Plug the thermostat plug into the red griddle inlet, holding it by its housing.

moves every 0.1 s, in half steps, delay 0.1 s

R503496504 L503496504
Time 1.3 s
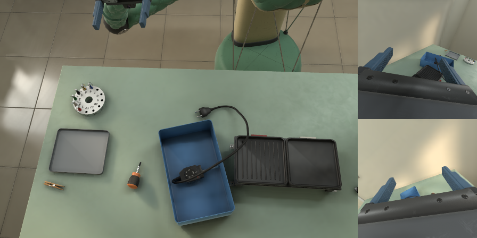C566 R450656380491507401402515510110e416762481 L609678332421507440441513579110e724758425

R506498497496498501500
R510502487490496503500
R515510474485492506500 L500498502
R521516461477488507500
R526522450471484508500
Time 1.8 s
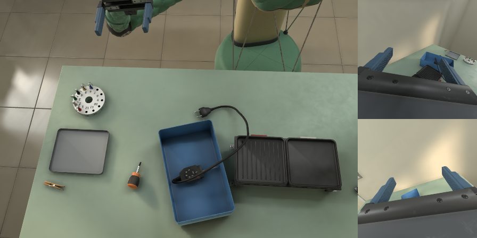C566 R453659374497497400401512503110e420769480 L609678332421507440441513579110e724758424

R529522448469484510500
R529522448467484510500e522546525
R529522448465482511500e496516549
R530524450467482510500e477488558
R529526448467480512500e467464555
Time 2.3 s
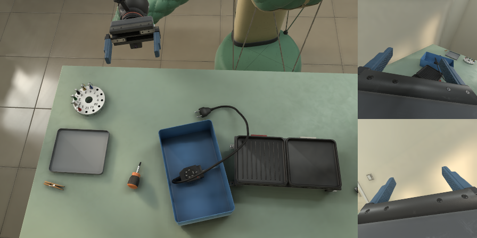C566 R460665360513469406401501486110e423777488 L609678332421507440441513579110e724758424

R533530445472478514500e451428553
R533534445476476517500e436392547
R534536449482474519500
R529534458491474519500
R525530464494476519497e450350507
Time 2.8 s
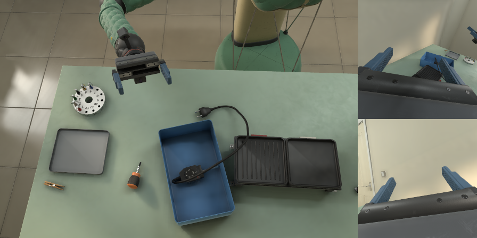C566 R467674347535456417406485468110e411758498 L609678332421507440441513579110e724758424

R526526470499478520500e465366493
R524528471501478520500e477384479
R523526473503478520496e484400474
R521530473507478523500e491408465
R523530475510476527497e496416458
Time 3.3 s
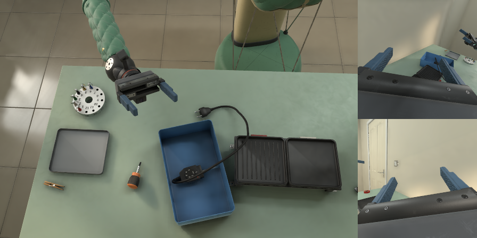C566 R472683338558464427419469451103e403727498 L609678332421507440441513579110e725758425

R523530477512476527500 L503496504
R519530479512476527497
R518532481514476526500
R518528483516478528500
R516528486516480528500
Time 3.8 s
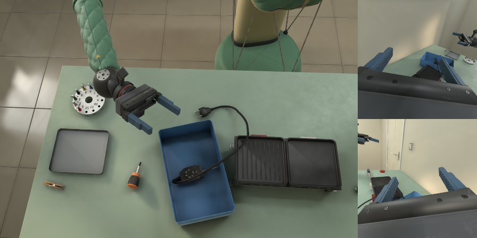C566 R477692331579488439441459431097e403711488 L609678332421507440441513579110e725758425

R515526488516480528496
R515528488516478528500
R513526490516480528497
R511526490518480528500
R511526490518480528500
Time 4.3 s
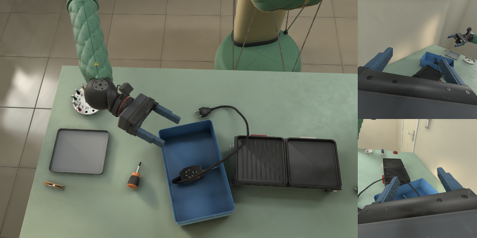C566 R480700328588517455465458416090e405698477 L609678332421507440441513579110e725758425

R511524490518480528500
R511526490518480530496
R509524493518480528500
R509526493518480528497e539444430
R509526491518480528500
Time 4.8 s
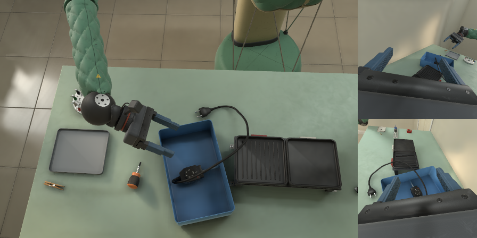C566 R482708324586545477491467406083e411683464 L609678332421507440441513579110e725758425

R509526489518480528500
R507526491516480528500
R507526491516482528495
R507526491518482530500
R509524489518482528500
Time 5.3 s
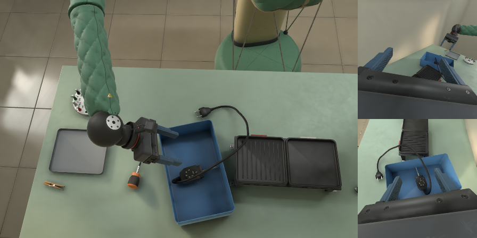C566 R484716321574567500515484402078e422670449 L609678332421507440441513579110e725758425

R507524489515482524500
R505522491513484520497
R503512496508488517500
R502506500506494511500
hold
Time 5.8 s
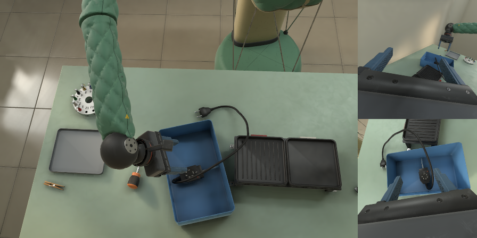C566 R485722318560578518530499404075e434662435 L609678332421507440441513579110e725758425

hold
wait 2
R502496502
hold
R503492504
hold
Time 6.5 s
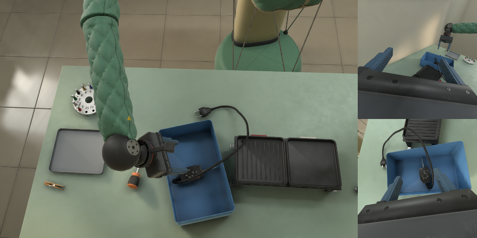C566 R485722318559579519530500405075e435661434 L609678332421507440441513579110e725758425

hold
R503496504
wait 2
R503504506499500504500
R507516507497500510495
R512534511494500519500
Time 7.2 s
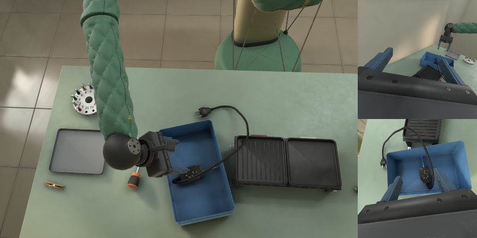C566 R485724319556581518530500405075e435660434 L609678332421507440441513579110e725758425

R518550512491500525491
R520564513488502532500
R522570513488502534500
R521578503490502530500
R518586487493500523500
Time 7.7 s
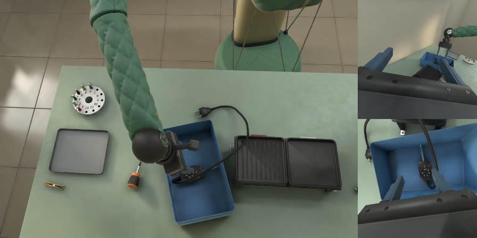C566 R490740321536593511529500404066e437656435 L609678332421507440441513579110e725758425

R515580480496500515500
R511566480499500506497
R506552487e519536461
R501544496e510536470
R500540502e510532472
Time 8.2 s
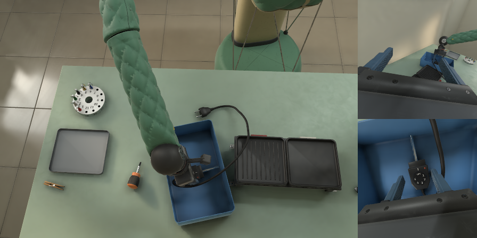C566 R492760316528596509529500404063e442660426 L609678332421507440441513579110e724758424

R502532502e515522474
R502522502
hold
hold
R501496504
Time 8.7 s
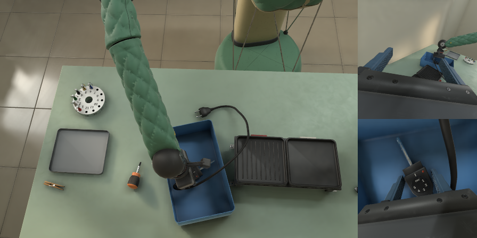C566 R493765316528596508529500404063e443662424 L609678332421507440441513579110e725758425

hold
hold
R500496500498488502500
R496498499497476506500
R496498499497470506500
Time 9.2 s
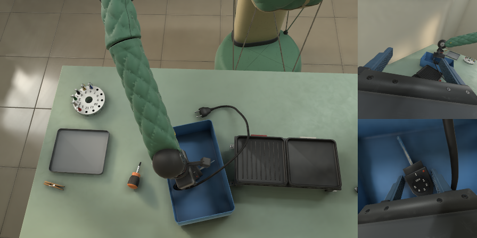C566 R492765316526596509534500406063e443662424 L609678332421507440441513579110e725758424

R494498499497470506500
R494498497495470509500
R496496497495470509500
hold
R500496502500494502500
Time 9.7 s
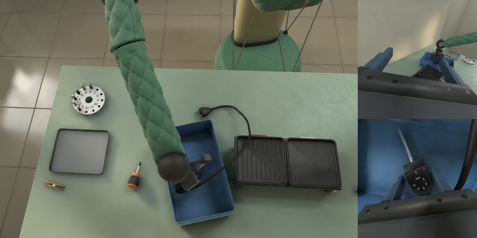C566 R491766315517598512558500418063e446662421 L609678332421507440441513579110e725758424

hold
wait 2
R500496502500500500460
R500496502500500500460
R500496502500500500460
R503496504500500500460
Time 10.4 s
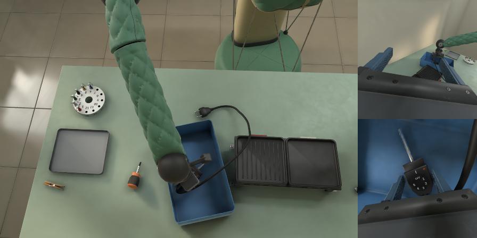C566 R490766315517598512558500419052e446662421 L609678332421507440441513579110e725758424

R503496504498500500490
R502496502498500500490
R500488502500500500490
R500470502
R502444502
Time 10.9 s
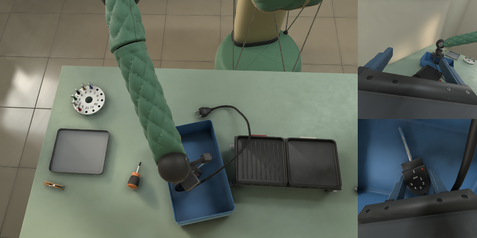C566 R490765315517598512558500419051e446661422 L609678332421507440441513579110e725758424

R503416504
R503396506
R501384504500502500500
R501386506500510500500
R504402512500522498500
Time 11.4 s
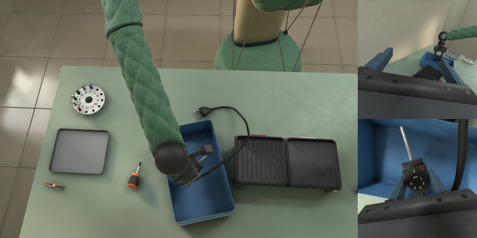C566 R490742315517598511557499418051e446651428 L609678332421507440441513579110e725758424

R504416516499534496500
R502432516497538496500
R502448516497538496500
R502458516499538496500e492494515
R502462514499538496500
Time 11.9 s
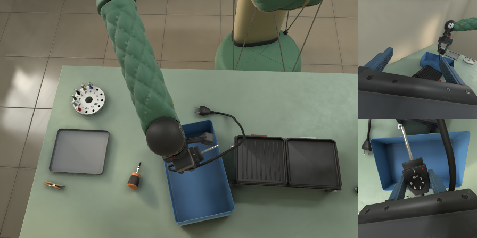C566 R491724318523597504530497405051e442645437 L609678332421507440441513579110e725758424

R502466514499538496500
R502466516497538496500
R502466516497538496500
R502466516499538496500
R504466514499538496500
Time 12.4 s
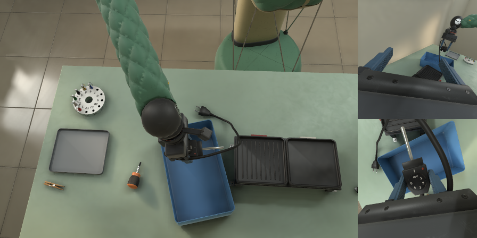C566 R491717321525597495498495400050e439641444 L609678332421507440441513580110e725758424

R502468512497538496500
R502468512497538496500
R502468514497538496500
R502466514497538496500
R500466516497538496500
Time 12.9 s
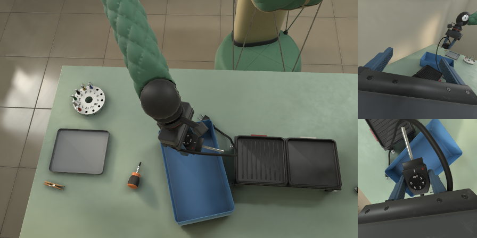C566 R491709324525595484461495408050e438634454 L609678332421507440441513579110e725758424

R500468514499538496500
R500468514499538496500
R500466514497538496500
R500466516497538496500
R502468516497538496500
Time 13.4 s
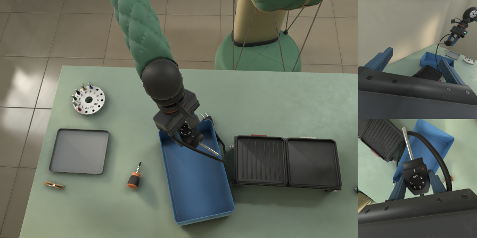C566 R491702327521594474432495427050e440625462 L609678332421507440441513580110e724758424

R504468516497538496500
R504470518497538496500
R505472520497538496500e525470509
R507474521497538496500e513484508
R509478525497538496500e507490505
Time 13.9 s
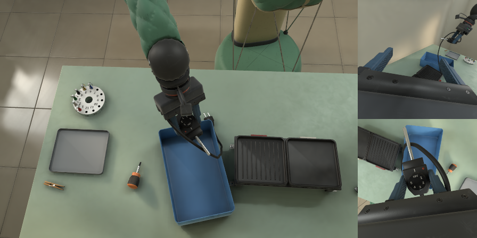C566 R491696331515593467413497451050e445617468 L609678332421507440441513579110e724758424

R516482528497538496500e499496506
R529496534496536497500e492504503
R544518543494534497500e494508501
R559540549492526497500e499504494
R567556551492516497500e502504486
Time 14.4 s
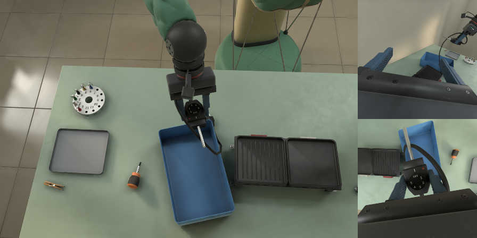C566 R497696338506591460402499483050e443615474 L609678332421507440441513579110e724758424

R571564549492510499500e499512474
R571572549490508499500e491526463
R571570547490508499500e502518457
R571570549492508497500e503522449
R575570548492506499500e512518442
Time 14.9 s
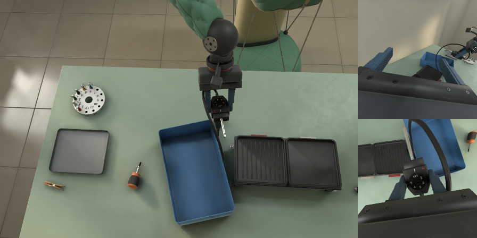C566 R514713350502588452400499494050e442618471 L609678332421507440441513579110e724758424

R571570549492506499500e503534433
R571570549490508499500e512530426
R569570547490508497500
R571568547492506499500e531528413
R564562544494506499500e520548411
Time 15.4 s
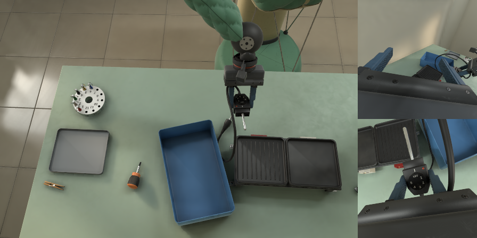C566 R535734363499583444400499501050e446624453 L609678332421507440441513579110e724758424

R553554537494506499500e519544419
R538536525494504499500
R524518517
R512506511
R503498506
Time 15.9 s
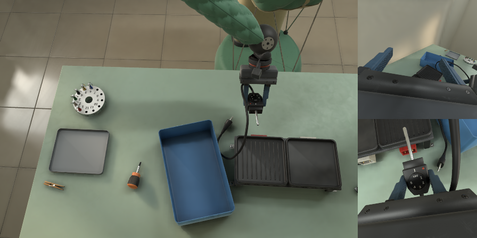C566 R545745370497581441400500505050e450630442 L609678332421507440441513579110e724758424

hold
hold
hold
R504506503504502499500e506512481
R507514507510502499500e502524473
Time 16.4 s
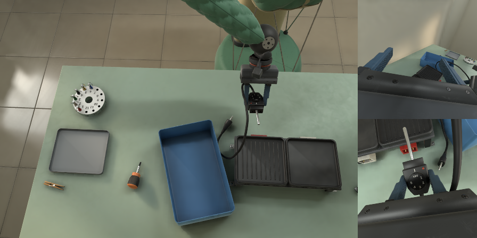C566 R545745370497581441400500505050e450630441 L609678332421507440441513579110e724758424

R510528511520502497500e499534466
R512534513526502499500e511526460
R514540514528502498500
R516540514528502498500
R513532508524502497500
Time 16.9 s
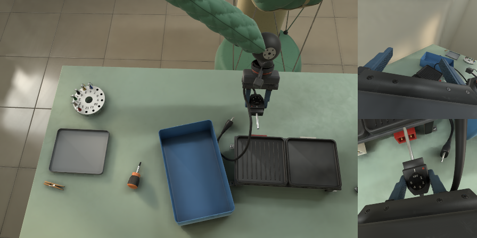C566 R548755372497591459400500507050e452635433 L609678332421507440441513579110e724758424

R508520499516502498500
R503510490510502499500
R502504484
R501498480
R499496480
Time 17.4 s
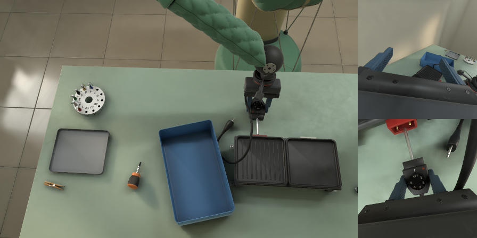C566 R549760371497595469400500509050e454636430 L609678332421507440441513579110e724758424

R499496480
R500496482
R500496488
hold
hold
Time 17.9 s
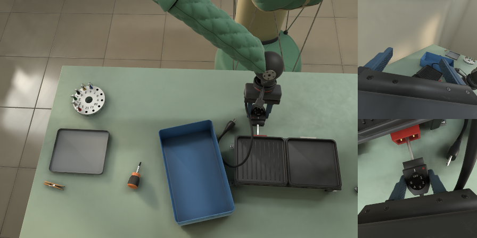C566 R549760366498595469400500508050e455637429 L609678332421507440441513579110e724758424

hold
hold
R501494490
R499496476
R498496468
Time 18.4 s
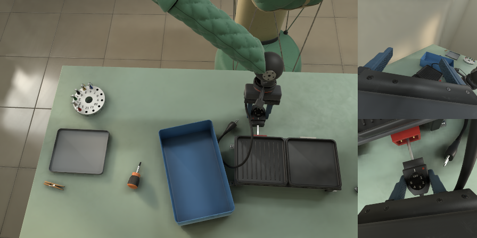C566 R549760364498595469400500508050e456637428 L609678332421507440441513579110e724758424

R498496468
R500494468
R500494470
R498496470
R498496472
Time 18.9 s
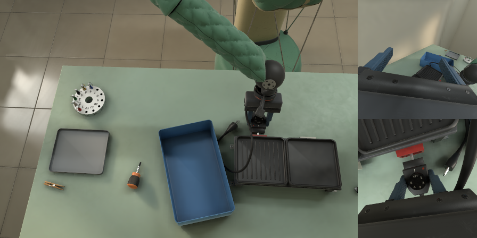C566 R549760358498595470400500508050e457638426 L609678333421507440441513579110e724758424

R499496474
R499496474
R499496476
R499496476496500501500
R500496482
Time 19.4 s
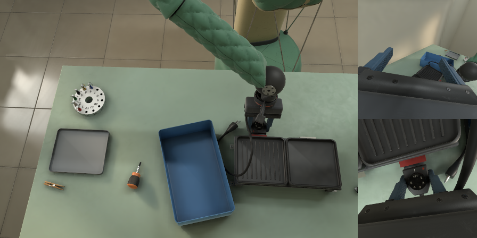C566 R548760353498595470400500508050e458638425 L609678332421507440441513579110e724758424

hold
hold
R498496488496502501500
hold
R499496496
R501496504
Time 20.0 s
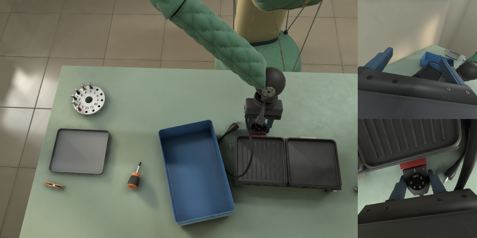C566 R548760352498595470400500508050e459638424 L609678332421507440441513579110e724758424

R501496506
hold
hold
R501496504
R500498502498502500522
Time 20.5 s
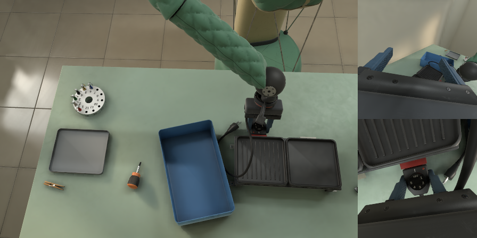C566 R548760352497595469400500507050e458638425 L609678332421507440441513579110e724758424

hold
hold
hold
R502492502e503512490
R503478504e487524496
